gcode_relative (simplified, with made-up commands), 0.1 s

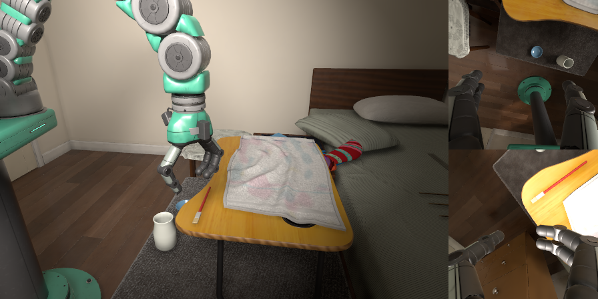R 735 -342 387, 0 0 -100, 71 71 -1, 49, tips 0 -39 139, 12 27 131, -12 27 131. L 648 213 474, 0 0 -100, 0 -100 0, 126, tips 0 75 145, 12 -74 147, -12 -74 147. Camera 782 -837 661, 3 92 -38, 100 -4 -1

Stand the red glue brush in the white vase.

T1 G91 G1 X0.6 Y6.4 Z-4.9 A0.0 B0.0 C-3.8 S35.6
T1 M100 (thumb) 0.0 2.1 0.4
T1 M100 (index) 0.0 -1.6 -0.4
T1 M100 (middle) 0.0 -1.6 -0.4
T2 G91 G1 X0.0 Y0.1 Z0.0
